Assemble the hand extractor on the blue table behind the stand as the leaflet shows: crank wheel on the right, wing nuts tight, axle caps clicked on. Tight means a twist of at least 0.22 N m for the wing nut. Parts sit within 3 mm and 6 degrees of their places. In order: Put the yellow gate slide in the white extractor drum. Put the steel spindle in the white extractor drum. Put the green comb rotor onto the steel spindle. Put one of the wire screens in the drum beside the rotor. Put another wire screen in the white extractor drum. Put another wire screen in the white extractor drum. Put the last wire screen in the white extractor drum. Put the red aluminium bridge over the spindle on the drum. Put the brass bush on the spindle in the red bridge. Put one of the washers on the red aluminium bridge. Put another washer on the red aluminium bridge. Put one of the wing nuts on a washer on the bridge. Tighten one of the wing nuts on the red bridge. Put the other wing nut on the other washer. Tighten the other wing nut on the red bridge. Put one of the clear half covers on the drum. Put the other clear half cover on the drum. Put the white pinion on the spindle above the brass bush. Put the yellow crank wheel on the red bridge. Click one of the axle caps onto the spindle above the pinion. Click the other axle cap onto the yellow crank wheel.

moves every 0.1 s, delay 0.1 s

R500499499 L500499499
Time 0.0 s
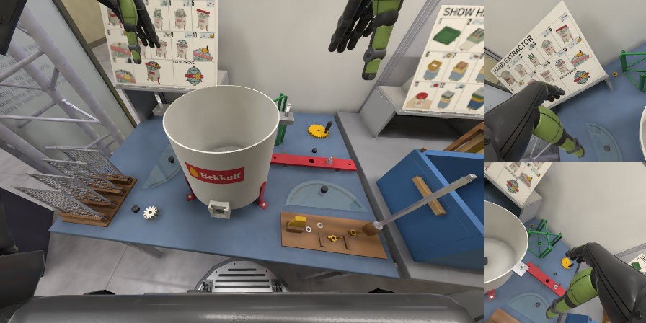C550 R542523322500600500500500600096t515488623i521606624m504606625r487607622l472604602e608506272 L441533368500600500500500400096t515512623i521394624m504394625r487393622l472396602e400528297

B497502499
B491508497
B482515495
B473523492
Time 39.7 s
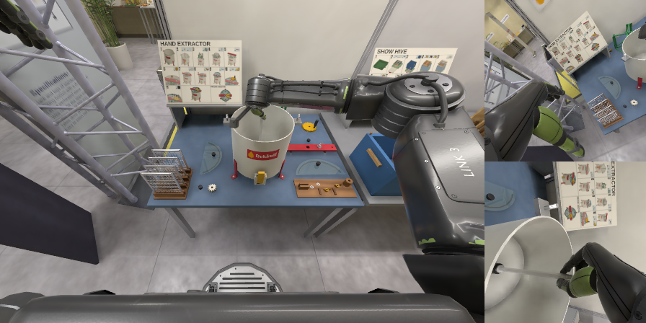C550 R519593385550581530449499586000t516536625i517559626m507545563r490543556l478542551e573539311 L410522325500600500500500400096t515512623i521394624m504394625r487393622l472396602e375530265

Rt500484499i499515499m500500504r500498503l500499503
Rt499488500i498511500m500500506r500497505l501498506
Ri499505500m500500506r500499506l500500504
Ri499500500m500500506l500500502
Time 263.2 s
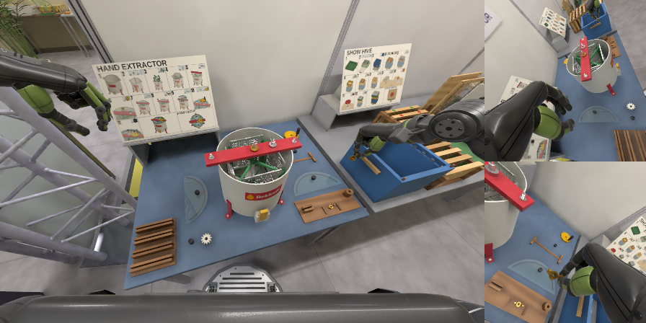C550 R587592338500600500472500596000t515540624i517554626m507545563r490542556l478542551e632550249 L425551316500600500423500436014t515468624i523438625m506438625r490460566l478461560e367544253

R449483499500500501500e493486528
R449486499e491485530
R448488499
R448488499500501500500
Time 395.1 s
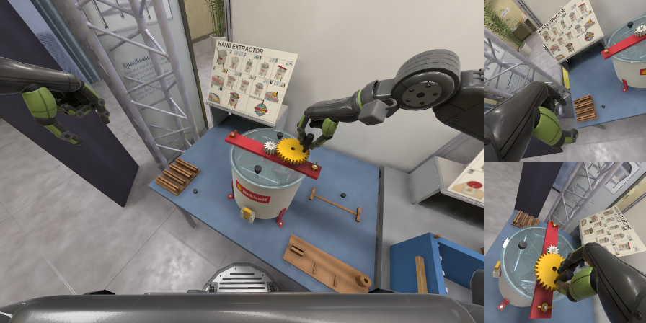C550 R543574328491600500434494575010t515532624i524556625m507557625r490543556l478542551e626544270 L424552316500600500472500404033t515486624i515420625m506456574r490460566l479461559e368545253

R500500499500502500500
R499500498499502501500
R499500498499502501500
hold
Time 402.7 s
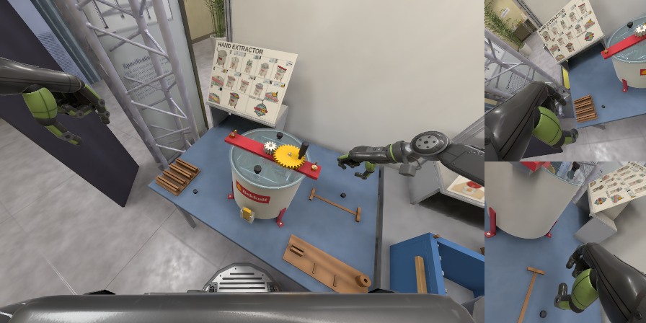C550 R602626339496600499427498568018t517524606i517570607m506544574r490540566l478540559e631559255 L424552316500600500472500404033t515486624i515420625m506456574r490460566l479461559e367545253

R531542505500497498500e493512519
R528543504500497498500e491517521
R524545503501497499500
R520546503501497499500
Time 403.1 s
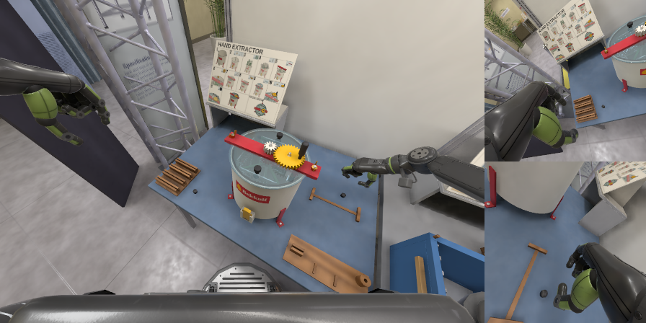C550 R615645342498600499424499565019t517523606i517571608m506544575r490540566l478540559e627566264 L424552316500600500472500404033t515486624i515420625m506456574r490460566l479461559e367545253

R515547501501497498500
R508541500
R503532499
R501517499500500499500
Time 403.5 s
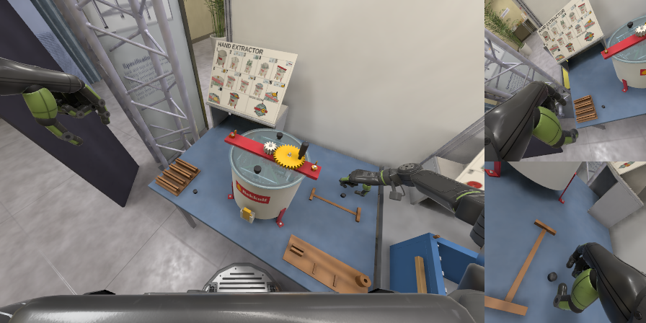C550 R621664343499600500422499563019t517523606i517571608m506544575r490540566l478540559e621577270 L424552316500600500472500404033t515486624i515420625m506456574r490460566l479461559e367545253

hold
hold
R499499499
R499500500
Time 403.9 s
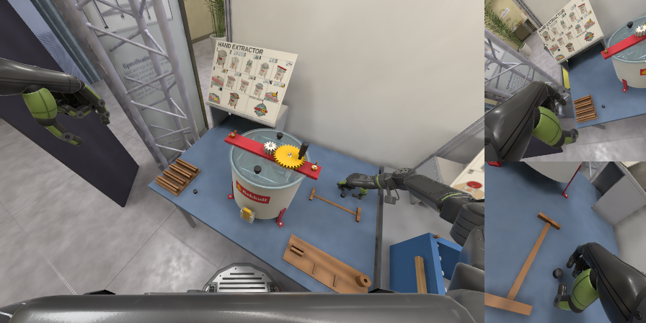C550 R621668343500600500422500563019t517523606i517571608m506544575r490540566l478540559e619580272 L424552316500600500472500404033t515486624i515420625m506456574r490460566l479461559e367545253

R495504500
R492509501
R494512500
R498512499e493513502
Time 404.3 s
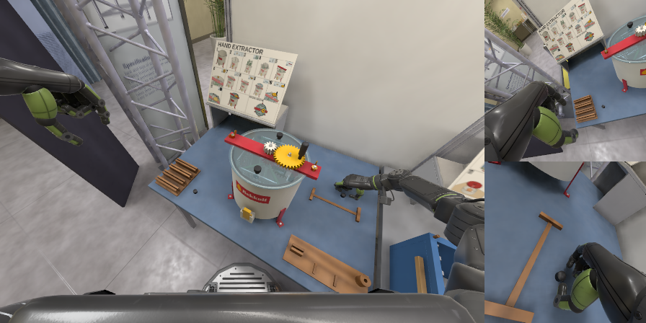C550 R619671343500600500422500563019t517523606i517571608m506544575r490540566l478540559e617582273 L424552316500600500472500404033t515486624i515420625m506456574r490460566l479461559e367545253

R499507499e495510500
R500502499
hold
hold
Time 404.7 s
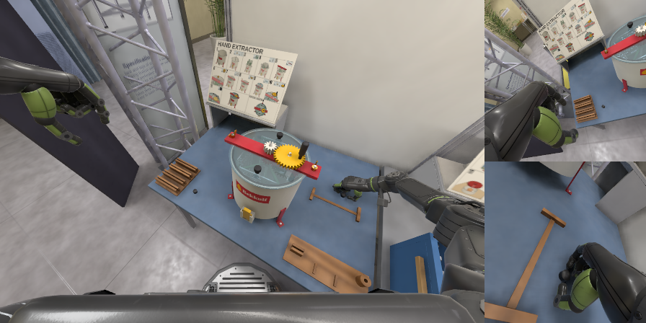C550 R619674343500600500422500563019t517523606i517571608m506544575r490540566l478540559e615585274 L424551316500600500472500404033t515486624i515420625m506456574r490460566l479461559e367545253

hold
hold
R499498500
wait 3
Rt500505500i500495500
hold
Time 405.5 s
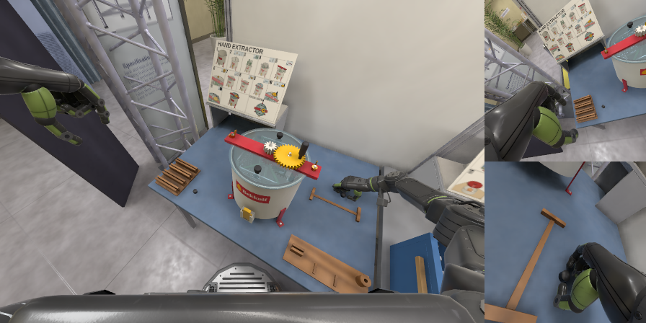C550 R618674343500600500422500563019t517523606i517570608m506544575r490540566l478540559e615585274 L424551316500600500472500404033t515486624i515420625m506456574r490460566l479461559e367545253

Ri501495500
Ri501495500
Rt500501500i500495500
Rt500502500i500495500
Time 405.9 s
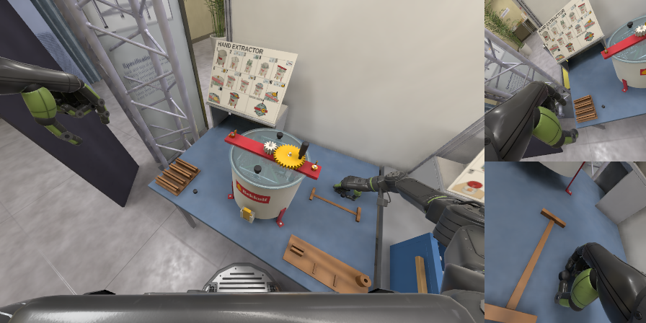C550 R619674343500600500422500563011t517528606i518564608m506544575r490540566l478540559e615585274 L424551316500600500472500404033t515486624i515420625m506456574r490460566l479461559e367545253

Rt500503500i500495500
Rt500499500i500499499
Rt501502499i501498498m500500498r500500498l501500499
Rt501505498i501496497m500500497r500500497l501500497
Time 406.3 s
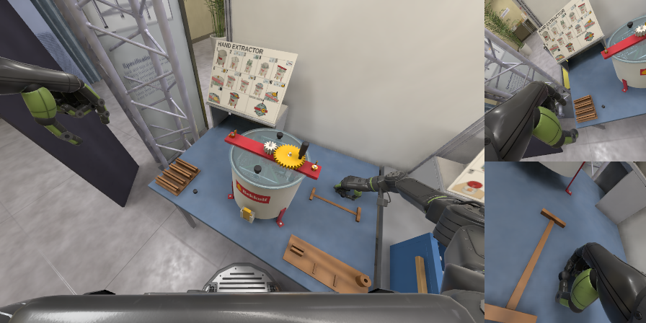C550 R619674343500600500422500563009t517529606i518561608m506544575r490540566l478540559e615585274 L424551316500600500472500404033t515486624i515420625m506456574r490460566l479461559e367545253

Ri501495498m500500497r500500497
Rt500505498i501494498m500500497r500500497l500500497
Rm500500497r500500497
Rm500500497r500500497l500500498
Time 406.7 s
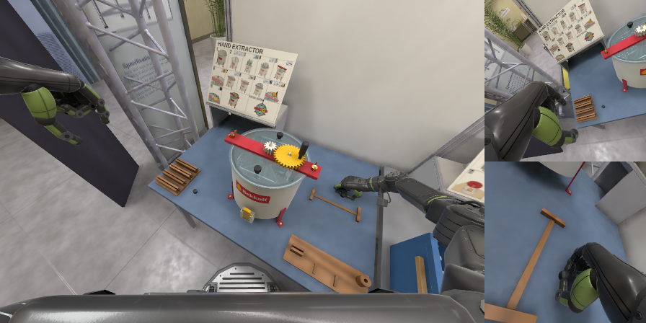C550 R619674343500600500422500563007t518531606i518561608m506544570r490540562l479540556e615585274 L424551316500600500472500404033t515486624i515420625m506456574r490460566l479461559e367545253

Rm500500497r500500497l501501498
R499493499
R499482500m500500497r500501497l500501498
R498469500500501500500
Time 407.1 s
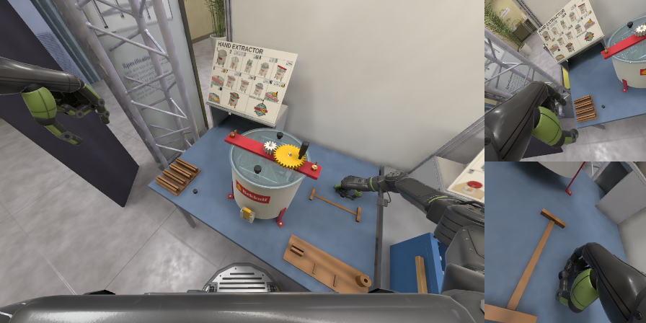C550 R618672343500600500422500563006t518532606i518561608m506544567r490540559l479541554e618583272 L424552316500600500472500404033t515486624i515420625m506456574r490460566l479461559e367545253

R496457499500503500500m500500497l500500498
R493451499500504500500r499501499l500501498
R489450500500504500500
R484451500500504500500m500501499r500501499
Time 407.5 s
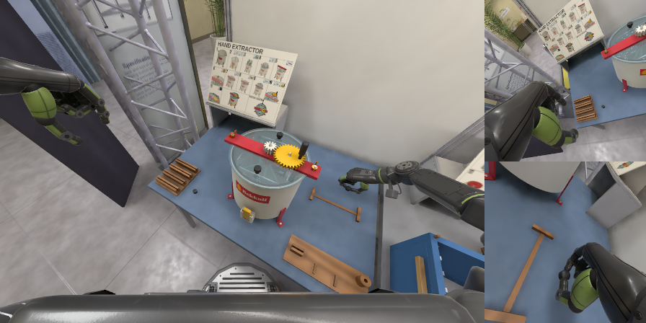C550 R617656343500600500424500566006t518532606i518561608m506544564r490541557l479541551e625573265 L424551316500600500472500404033t515486624i515420625m506456574r490460566l479461559e367545253

R480452500500504500500e510474485
R476454500501504500500
R473456500500504501500t500503499r499501499
R470458500500503501500
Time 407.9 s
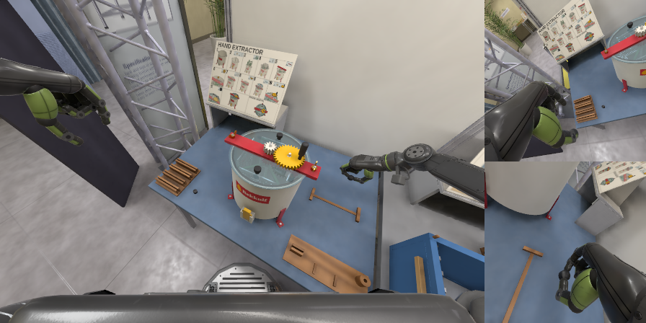C550 R608636344501600500429500570007t518532606i518561608m506545563r490542556l478542551e629562258 L424552316500600500472500404033t515486624i515420625m506456574r490460566l479461559e367545253

R468459500500503500500
R465462500500504500500
R463464500500504501500
R462466500500504501500
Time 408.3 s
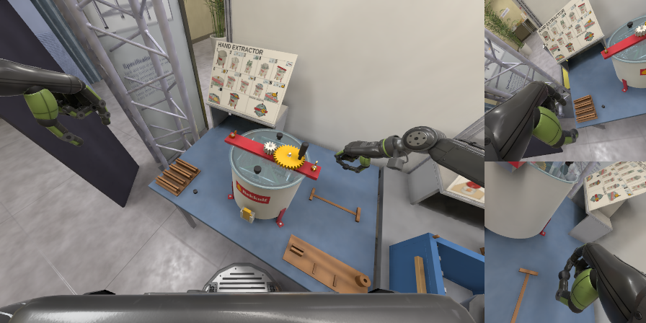C550 R592616344501600500433500574007t518531606i518561608m506545563r489543556l478542551e631557256 L424552316500600500472500404033t515486624i515420625m506456574r490460566l479461559e367545253

R460466500500504500500
R459467500500504500500
R460467500500504501500e495492517
R460467500500504501500e494490520
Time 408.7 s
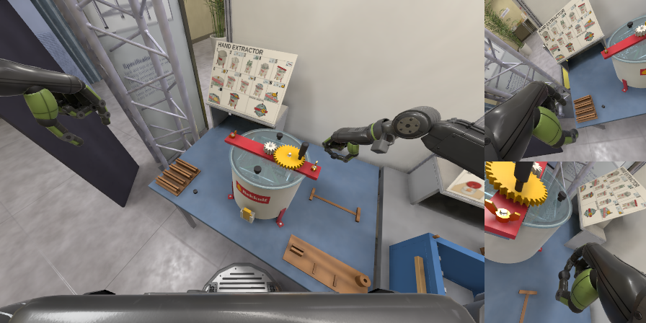C550 R577604344501600500437500577007t518531606i518561608m506545563r489543556l478542551e630556260 L424552316500600500472500404033t515486624i515420625m506456574r490460566l479461559e367545253

R460467500500503501500
R460467499500503500500
R460467499500504500500
R459468499500504501500
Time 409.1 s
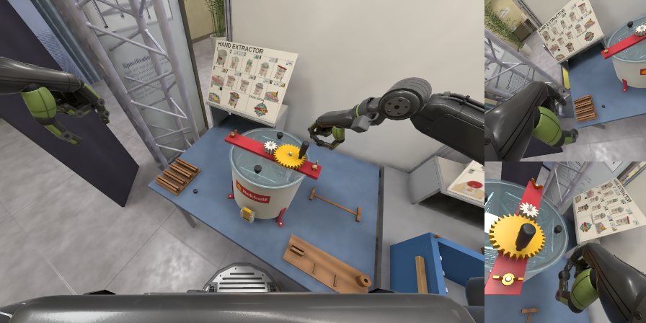C550 R557587344500600500441500581007t518531606i518561608m506545563r489543556l478542551e624550273 L424551316500600500472500404033t515486624i515420625m506456574r490460566l479461559e367545253

R458469500500504501500
R457471499500503500500e477482531
R455475499500503500500e473479531
R457488499501504500500
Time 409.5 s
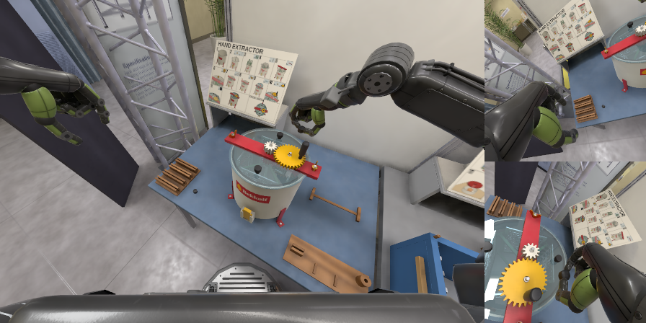C550 R538575344500600499446500584007t518531606i518561608m506545563r489543556l478542551e614543287 L424552316500600500472500404033t515486624i515420625m506456574r490460566l479461559e367545253

R461508499501504500500
R472522499500503500500
R487529499 L502499499
R498523499501501501500
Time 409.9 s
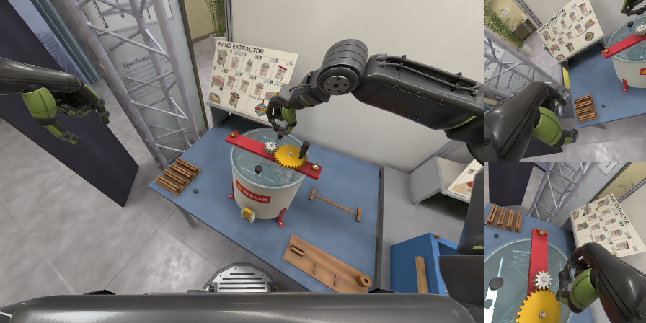C550 R524578344501600499450501587007t518531606i518561608m506545563r489543556l478542551e607543294 L425552316500600500472500404033t515486624i515420625m506456574r490460566l479461559e368545253

R502510498
hold
hold
hold
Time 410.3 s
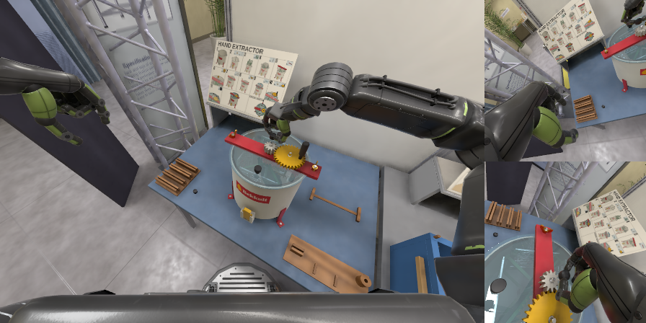C550 R523584344500600500451500587007t518531606i518561608m506545563r489543556l478542551e607546295 L425552315500600500472500404033t515486624i515420625m506456574r490460566l479461559e367545253

hold
hold
R502500499
hold
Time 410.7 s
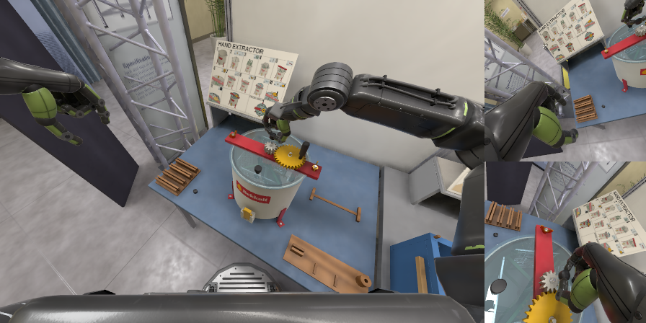C550 R523584344500600500451500587007t518531606i518561608m506545563r489543556l478542551e607546294 L425552316500600500472500404033t515486624i515420625m506456574r490460566l479461559e368545253

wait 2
R501499498
R501500497
R500500496
R500501495501500500500
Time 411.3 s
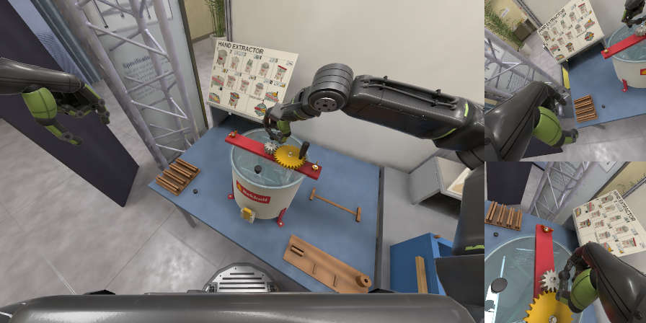C550 R524584343500600500451500587007t518531606i518561608m506545563r489543556l478542551e607546294 L425552316500600500472500404033t515486624i515420625m506456574r490460566l479461559e368545253

R500501494
R500501494501500500500
R500501494
R500501495501500500500
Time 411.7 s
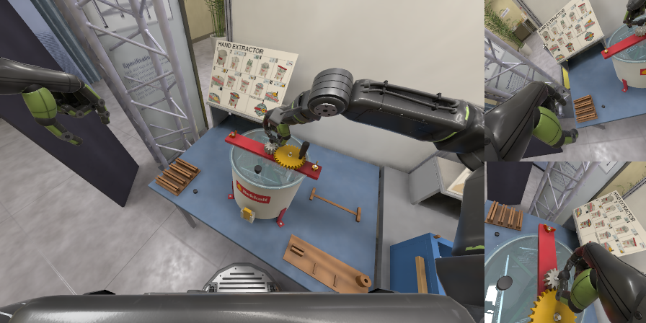C550 R523585341500600502451499587007t518531606i518561608m506545563r489543556l478542551e608546294 L425552316500600500472500404033t515486624i515420625m506456574r490460566l479461559e368545253

R500501497
R500501498
R501501499
R501501499
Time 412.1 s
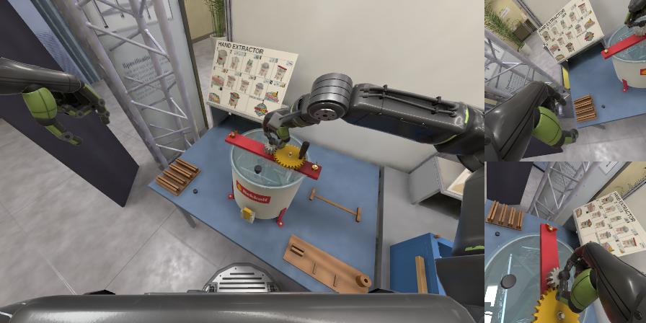C550 R523586340500600502451498587007t518531606i518561608m506545563r489543556l478542551e608547294 L425552316500600500472500404033t515486624i515420625m506456574r490460566l479461559e368545253

R501501499
R501502499
R501502499
R501502499
